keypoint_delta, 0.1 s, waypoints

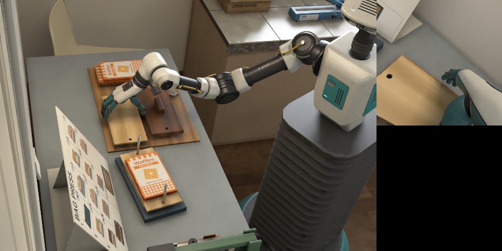R -87 1204 1362, 2 100 1, -96 2 -29, 96, tips 15 -21 118, 21 115 119, 4 115 120, -13 116 116, -28 110 98. Base. Camera 1251, 8 67 74, 99 -12 0

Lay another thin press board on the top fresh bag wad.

R503516500495502500495498500t500499499i500500500m500500500r500499500l500504497 B500500500
